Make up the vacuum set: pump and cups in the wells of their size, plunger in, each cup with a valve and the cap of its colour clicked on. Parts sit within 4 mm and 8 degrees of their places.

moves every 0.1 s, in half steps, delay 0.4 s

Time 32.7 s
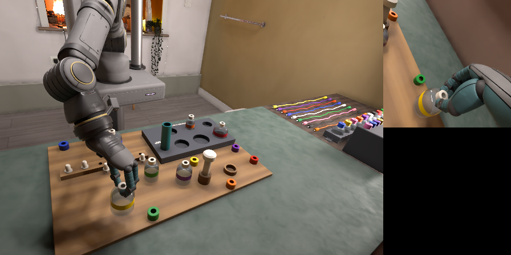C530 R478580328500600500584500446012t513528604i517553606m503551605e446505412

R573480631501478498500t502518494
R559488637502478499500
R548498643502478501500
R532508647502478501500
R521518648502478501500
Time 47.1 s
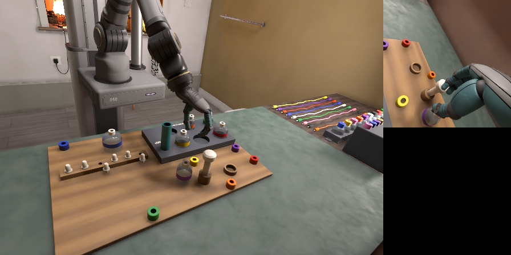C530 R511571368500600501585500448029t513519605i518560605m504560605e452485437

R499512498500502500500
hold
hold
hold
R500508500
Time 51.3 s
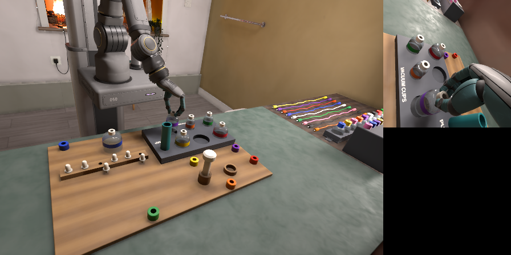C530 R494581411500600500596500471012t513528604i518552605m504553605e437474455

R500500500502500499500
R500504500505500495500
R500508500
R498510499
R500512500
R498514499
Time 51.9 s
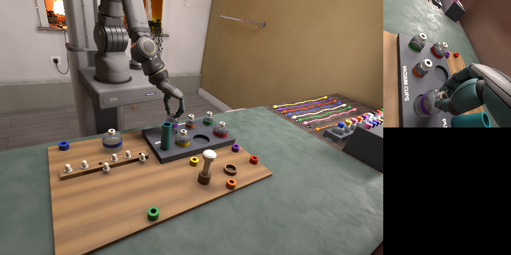C530 R494582412500600500596500471012t513528604i518551605m503553604e437474455

R501516498
R499516498
R501516498
R500514500
R500512500
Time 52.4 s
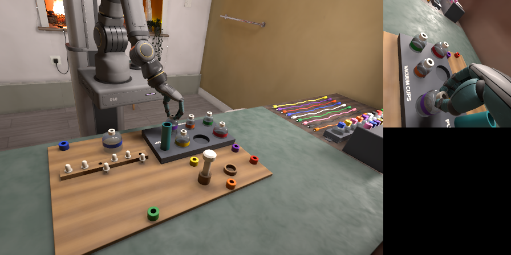C530 R494584412502600502596499471012t513528604i518551605m503553604e439475453

hold
hold
hold
hold
Rt501508497i500495498m500498499
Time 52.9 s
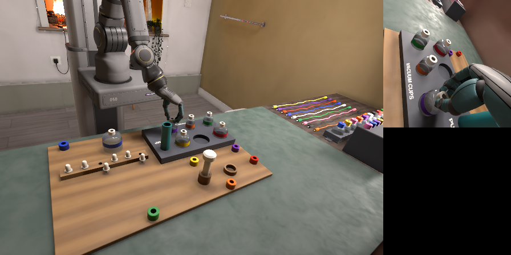C530 R494587412502600502596499471012t513528604i518551605m503553604e441476451

Rt500502500i500499500m500499500
R501500498501502498500t500499500i500501500m500501500
Rt500498500i500502500m500502500
Rt500498500i500502500m500502500
R500500500500502500500t500498500i500503500m500503500
R500500500500504500500t500493500i500506500m500506500
R500496500t500494500
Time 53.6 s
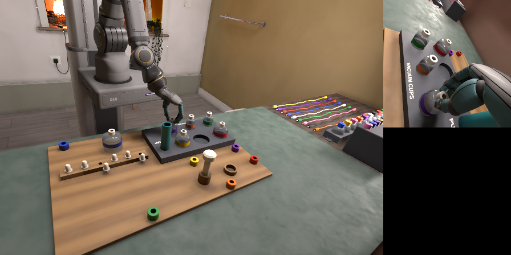C530 R494587412502600502596499471014t513526605i518552605m503553605e441476450

R499478498m500503501
R494456492
R479440470500508500500
R459438444499516502500
R437450424499524502500
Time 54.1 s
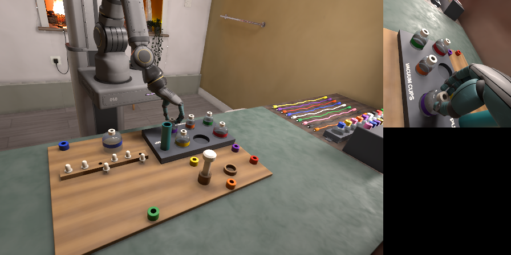C530 R494587412502600502595498469025t512521605i518558605m503559605e441476450

R419468413499528502500
R407486414499532502500
R397500419499534502500
R388512430499534504500
R383522441499534504500
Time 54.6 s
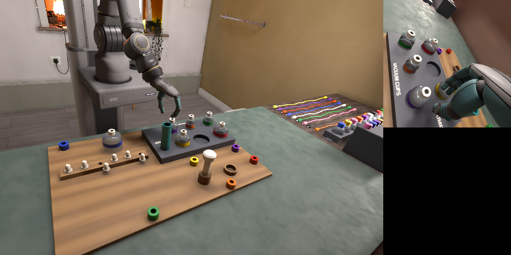C530 R490578405502600501593498463028t512519605i518559605m503560606e434473456

R382530453499532504500
R387536464499530502500
R405540475499524502500
R430540484499516502500
R459530491
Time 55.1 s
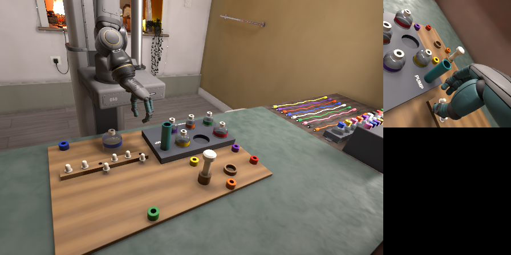C530 R470577390501600501583499444028t512519605i518559605m503560606e432474454

hold
hold
R498502499
hold
hold
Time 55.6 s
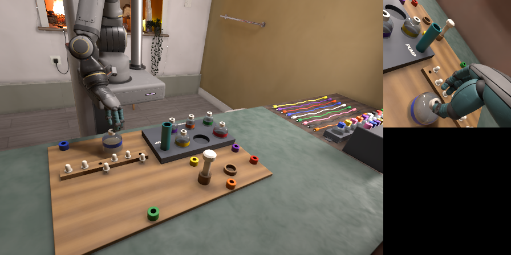C530 R452584385500600501573500432028t512519605i518559605m503560606e432475447

R500508500
R499516502
R499522502
R500520500
R500514500
hold
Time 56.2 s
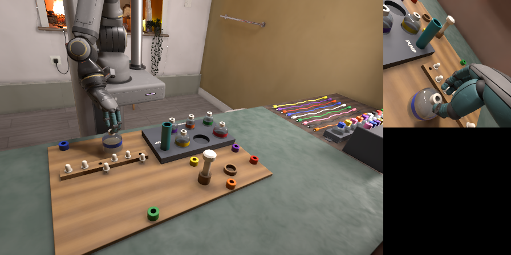C530 R451585385500600500573500432028t512519605i518559605m503560606e432475447

hold
hold
hold
Rt500506500i500494500m500494500
Rt500511500i500489500m500489500
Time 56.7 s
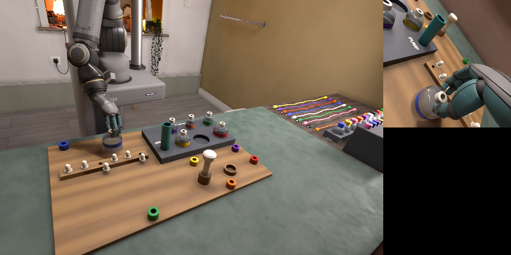C530 R451589386500600500573500432028t512519605i518559605m503560606e434476444

Rt501506499i500497499m500498499
Rt500501500i500498500m500498500
Rt500501500i500498500m500498500
Rt501508498i499492499m500495499
Rt502516495i499488496m500493497
Rt502520493i499487495m500493497
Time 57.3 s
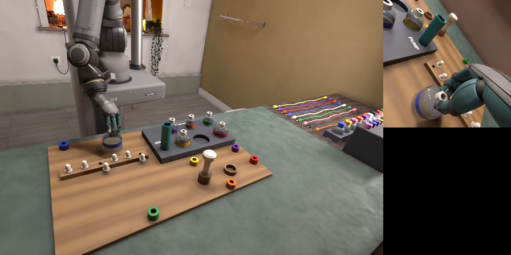C530 R451589386500600500573500432015t512525605i518553606m503553606e434476444

R504486501m501495498
R509462504i500487495
R527438515500494500500
R552420532500488500500i499487495
R579416545500480500500t502516495i498489496m500497499
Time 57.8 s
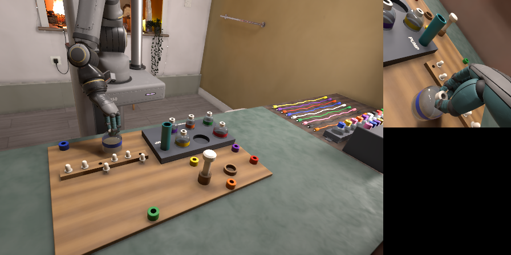C530 R451589386500600500573500432011t513527604i518552605m503550604e434476444

R599420555500474500500t502513496i498491497
R613428556500472500500t502515495i499490497
R623438553500470500500t503517494i500488496m500496498
R630448548500468500500t503518493i500487495
R635458545501468498500m500495498
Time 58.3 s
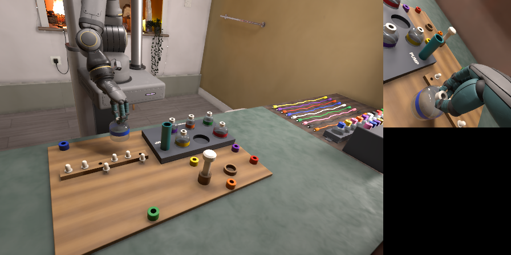C530 R458578390500600500576500436011t512527604i518551605m504550605e429473456

R641468539501468498500
R645478532501466498500
R647496524501466498500
R646514517501466498500
R636542511501470498500
